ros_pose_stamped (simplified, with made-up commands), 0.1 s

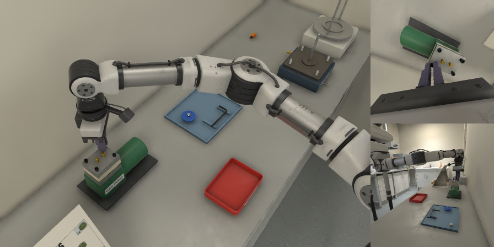R 857 186 147, -1 -1 -100, -56 83 0, 8. Base. Camera 379 533 866, 36 -55 -75, -82 -57 3
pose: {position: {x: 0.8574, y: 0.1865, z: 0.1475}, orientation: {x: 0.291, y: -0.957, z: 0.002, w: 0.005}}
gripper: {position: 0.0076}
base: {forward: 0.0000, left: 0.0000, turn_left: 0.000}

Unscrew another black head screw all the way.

pose: {position: {x: 0.8574, y: 0.1864, z: 0.1464}, orientation: {x: 0.291, y: -0.957, z: 0.002, w: 0.005}}
gripper: {position: 0.0226}
base: {forward: 0.0001, left: 0.0000, turn_left: 0.000}
